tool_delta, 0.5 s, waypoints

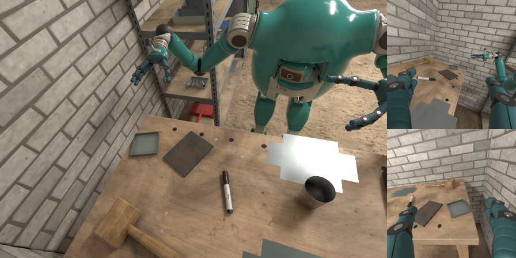R -230 457 607, -20 27 -94, -97 10 24, 126, tips 0 -75 146, 12 74 147, -12 74 147. L 332 410 367, -100 7 2, 1 -13 99, 126, tips 0 75 145, 12 -74 147, -12 -74 147. Camera 640, -11 79 61, 99 14 0

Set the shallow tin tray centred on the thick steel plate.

R507530583466484519500t500500500i500500500m500500500 L500500500
